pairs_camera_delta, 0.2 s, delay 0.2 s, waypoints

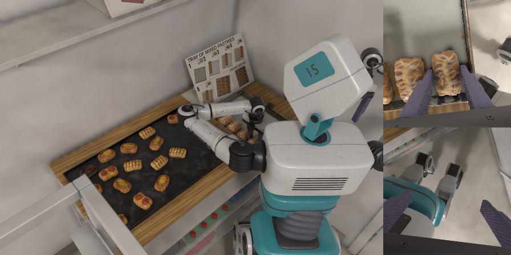R 583 -35 1248, -13 79 60, 97 0 22, 128. L 312 62 1557, 13 61 78, 66 54 -53, 47. Base. Camera 1183, 0 -70 -72

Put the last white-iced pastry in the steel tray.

R: position x=+0 y=+0 z=+0 | L: position x=+0 y=+0 z=+0 rotation rx=+0.1 ry=+0.4 rz=+0.4 grip=+15 | base forward=+0 left=+0 turn_left=+0.0
